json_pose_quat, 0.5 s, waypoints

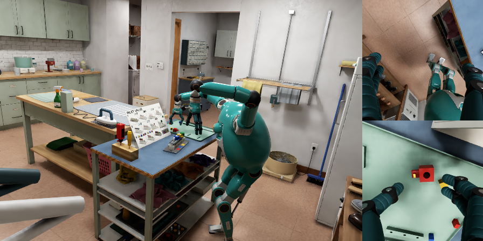R 451 -417 904, -1 0 -100, 96 -26 -1, 62, tips 0 -40 145, 12 39 147, -12 39 147. L 398 425 1156, 0 0 -100, 35 -94 1, 126, tips 0 75 145, 12 -74 147, -12 -74 147. Base. Camera 553 1732 1597, -6 -95 -29, -100 4 7
{"right": {"position": [0.451, -0.417, 0.904], "rotation": [0.004, -0.795, -0.607, 0.001], "gripper": 0.062, "thumb": [0.000, -0.040, 0.145], "index": [0.012, 0.039, 0.147], "middle": [-0.012, 0.039, 0.147]}, "left": {"position": [0.398, 0.425, 1.156], "rotation": [0.002, 0.984, 0.176, 0.001], "gripper": 0.126, "thumb": [0.000, 0.075, 0.145], "index": [0.012, -0.074, 0.147], "middle": [-0.012, -0.074, 0.147]}, "base": [0.000, 0.000, 0.000]}

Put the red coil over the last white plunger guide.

{"right": {"position": [0.451, -0.415, 0.846], "rotation": [0.000, -0.792, -0.610, -0.001], "gripper": 0.066, "thumb": [0.000, -0.042, 0.145], "index": [0.012, 0.041, 0.147], "middle": [-0.012, 0.041, 0.147]}}
